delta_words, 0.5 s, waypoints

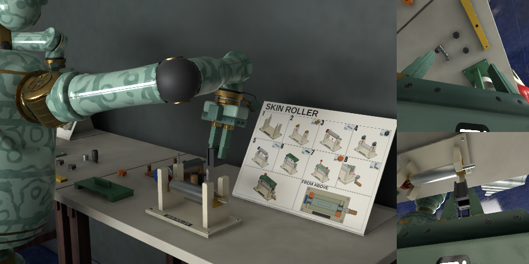R 42 350 1256, -20 96 -19, 69 0 -72, 23. L -478 314 1767, 1 100 -1, -100 1 1, 110. Base. Camera 547, 0 23 97, 100 1 0

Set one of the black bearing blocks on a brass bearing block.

R left 1 down 29 away 1 tipaway 0 close 23 L right 0 B500500500
